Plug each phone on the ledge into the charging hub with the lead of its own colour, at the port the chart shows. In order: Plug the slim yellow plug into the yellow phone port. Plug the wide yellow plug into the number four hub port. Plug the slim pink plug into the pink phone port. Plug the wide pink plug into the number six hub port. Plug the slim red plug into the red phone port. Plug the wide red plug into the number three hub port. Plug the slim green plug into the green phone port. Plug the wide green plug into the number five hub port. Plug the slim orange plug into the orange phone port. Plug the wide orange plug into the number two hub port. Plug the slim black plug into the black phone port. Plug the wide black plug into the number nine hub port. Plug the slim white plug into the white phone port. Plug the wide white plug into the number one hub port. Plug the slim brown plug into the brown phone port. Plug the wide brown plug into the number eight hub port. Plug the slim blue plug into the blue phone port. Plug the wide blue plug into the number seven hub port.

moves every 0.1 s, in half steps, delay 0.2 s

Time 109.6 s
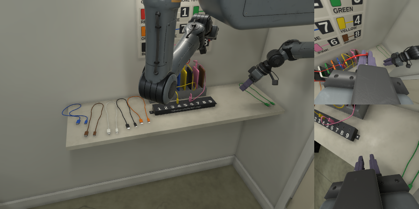C533 R615660527454588513562521575020e668573452 L558588525532547582593500464007e500587404

R562526503485526475500 L436514425506474500500
R562526503485524475500 L435526423503478500500
R562524506486524474500 L431542430499480501500
R562524506488524475500 L433558440493482502500
R561522505488524475500 L440576458483484501500
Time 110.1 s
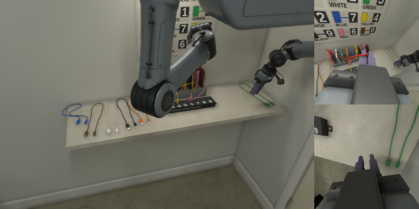C533 R633668528479598508582513555020e668573455 L541593506512545589599500487007e495583381

R557520504488522475500 L447592478475484501500
R544514505491518481500 L453602497469486501500
R531510502492512488500 L462604508465490500500
R514506499497506494500 L467604515465490500500
L471604519465490500500
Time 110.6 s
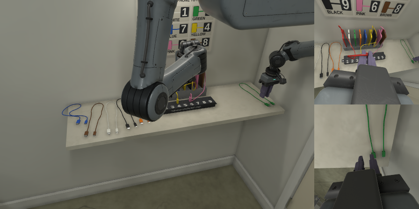C533 R646672529499600500592501539020e665573461 L527618501500565576600499501007e492582379

L475602521469488498500
L477602525474484498500
L483600528480482498500
L488596530486482498500
L491588530489482498500
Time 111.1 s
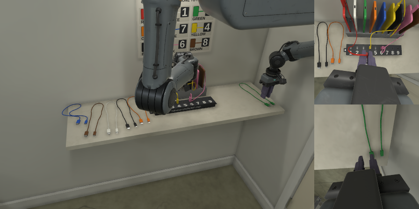C533 R647673529500600500593500538020e665573461 L520647507492583556599500515007e501586393

L491574524490484499500
L495550517494490500500
L497526509497494500500
L499510501
hold
